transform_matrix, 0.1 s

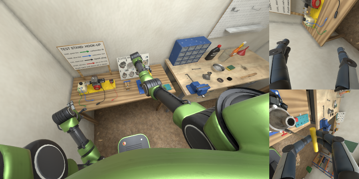R 700 -292 1143, -11 -82 -57, 2 -57 82, 9, tips 0 -14 145, 12 11 146, -12 13 146. L 426 385 1147, 69 33 -65, -58 -28 -76, 126, tips 0 75 145, 12 -74 147, -12 -74 147. Base. Head -12 58. Camera 104 -14 1833, 51 -11 -85, -21 -98 0
right matrix: 0.994 0.017 -0.110 0.700 -0.081 -0.571 -0.817 -0.292 -0.077 0.821 -0.566 1.143; gripper: 0.009; thumb: 0.000 -0.014 0.145; index: 0.012 0.011 0.146; middle: -0.012 0.013 0.146
left matrix: 0.432 -0.583 0.688 0.426 -0.902 -0.279 0.329 0.385 0.000 -0.763 -0.647 1.147; gripper: 0.126; thumb: 0.000 0.075 0.145; index: 0.012 -0.074 0.147; middle: -0.012 -0.074 0.147
base: 0.000 0.000 0.000
head: -0.208 1.014

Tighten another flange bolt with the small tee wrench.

right matrix: 0.992 0.009 -0.123 0.698 -0.095 -0.577 -0.811 -0.293 -0.078 0.816 -0.572 1.143; gripper: 0.012; thumb: 0.000 -0.016 0.145; index: 0.012 0.014 0.146; middle: -0.012 0.016 0.146
left matrix: 0.432 -0.583 0.688 0.425 -0.902 -0.280 0.329 0.385 0.001 -0.763 -0.647 1.148
